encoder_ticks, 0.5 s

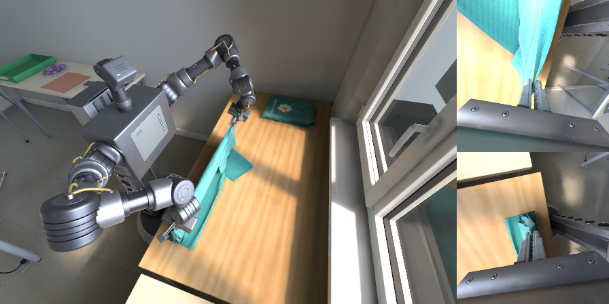R joints 130 37 -132 116 -71 41 69, 397 -311 196, -37 -1 -93, -93 1 37, 4. L joints 126 38 -131 112 -74 41 62, 411 323 187, -38 -1 -92, -92 1 38, 7. Torso joints 640. Base. Camera 712 -529 963, -24 62 -75, 94 33 -3
3523,2464,544,3372,1243,2517,2836,4,3485,2480,560,3317,1201,2512,2757,7,640,0,0,2048

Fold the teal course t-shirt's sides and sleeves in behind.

3437,2419,520,3265,1255,2502,2775,3,3414,2427,518,3210,1232,2511,2698,5,641,0,0,2048
